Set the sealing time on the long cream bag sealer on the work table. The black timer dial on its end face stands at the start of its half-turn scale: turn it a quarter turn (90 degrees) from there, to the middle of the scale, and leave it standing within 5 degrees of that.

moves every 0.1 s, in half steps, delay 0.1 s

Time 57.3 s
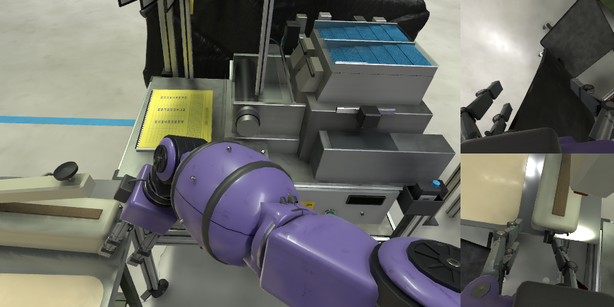C544 R455638339450587503506500600070e538562275 L583601177500600500430500571128e657553138

R498512494
R498508494
R499504496
R500500497
R500500497
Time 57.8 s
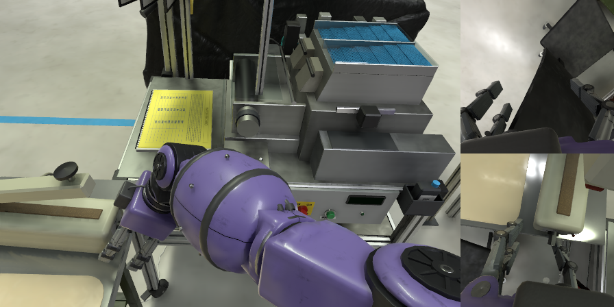C544 R455640338450587503506500600070e538563274 L583601177500600500430500571128e657553138

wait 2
R501494504500500500540
R502488510500500500540
R509478513500500500540e502480506
R518470512500500500540e503474500
R526454509500500500540e507464493
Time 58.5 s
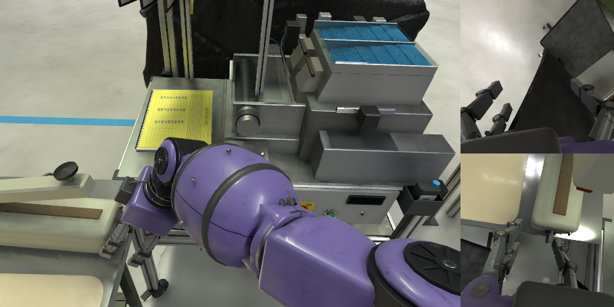C544 R456638339450587503506500600073e538561275 L583601177500600500430500571128e657553138

R532442504500500500540
R539434500500500500524
R539430497
R538434498e515458480
R533442499e514462485
